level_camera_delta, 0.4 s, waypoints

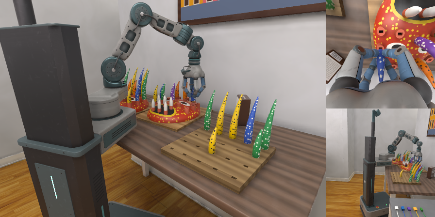R 155 267 1024, 0 100 2, -7 -2 100, 18, tips 0 -19 156, 18 0 157, 0 19 157, -19 0 157. Base. Camera 1203, -1 32 95, 100 3 0

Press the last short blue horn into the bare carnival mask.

R499519501499500500486t500520489i467500477m500468478r533500478
